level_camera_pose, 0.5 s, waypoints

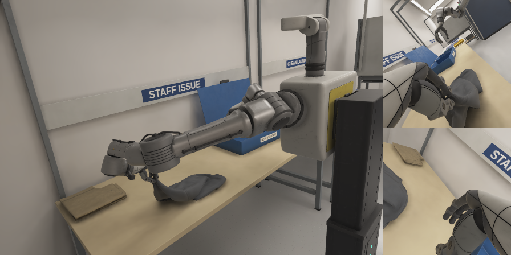R 220 447 1439, -7 100 3, -93 -7 35, 49, tips 13 18 134, 25 84 135, 6 84 135, -11 85 131. L -236 547 1021, 24 93 29, -58 37 -72, 0, tips 18 -49 132, 25 -61 136, 6 -59 135, -11 -55 132. Base. Camera 1549, -3 29 96, 99 11 0
R555612610493600503407493535049t500500500i500500500m500500500r500500500 L441637505524593529442537428000t500500500i500500500m500500500r500500500 B500500500

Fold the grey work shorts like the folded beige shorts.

Rt500499500i500499500r500501500 L447637509523593529442537428000t501481491i497517493m500507497 B502528500
